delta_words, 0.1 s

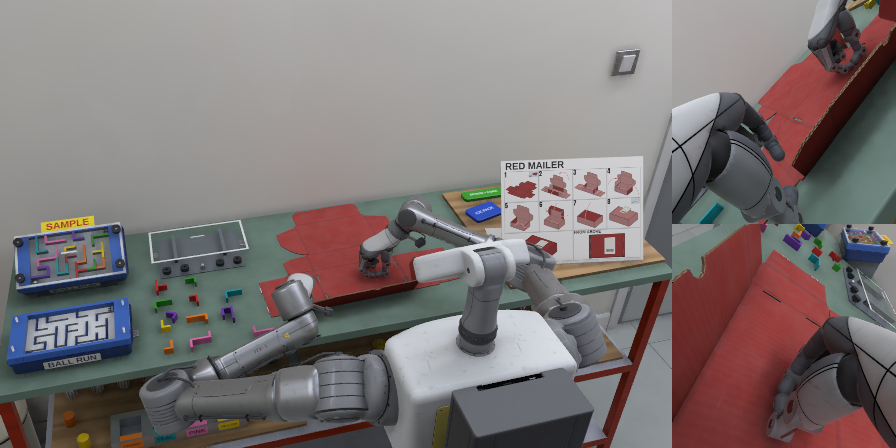R 124 1271 1569, -1 100 0, -99 -1 -14, 0, tips 18 42 120, 20 56 121, 7 47 80, -11 44 71. L -65 1214 1375, -4 95 30, -11 29 -95, 16, tips 16 -28 122, 17 -74 124, 7 -46 80, -11 -44 71. Base. Camera 1274, 1 57 82, 100 -1 0

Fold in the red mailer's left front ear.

R right 3 down 18 tipaway 0t501512496i502489494m500500497r500500497 L down 2 away 2 tipaway 0 close 1t500499500i500501500m500500500r500501500 B500500500
